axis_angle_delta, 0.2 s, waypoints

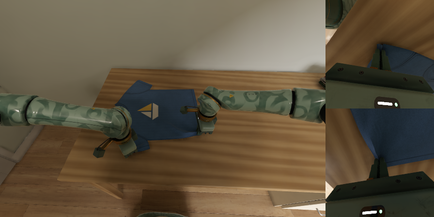R 473 -143 817, 0 0 -100, 100 7 0, 4. L 366 152 820, 0 -1 -100, 80 60 -1, 4. Base. Head 3 50. Camera 149 4 1354, 64 3 -77, 5 -100 0

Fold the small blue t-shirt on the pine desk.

right position: -0.8 -0.2 1.7; rotation: 0.05 -0.89 -0.45 2.2; gripper: 0.2
left position: 0.3 -0.1 3.3; rotation: 0.03 -0.51 -0.86 2.9; gripper: 0.1
base: 0.0 0.0 0.0
head: -0.2 -0.1
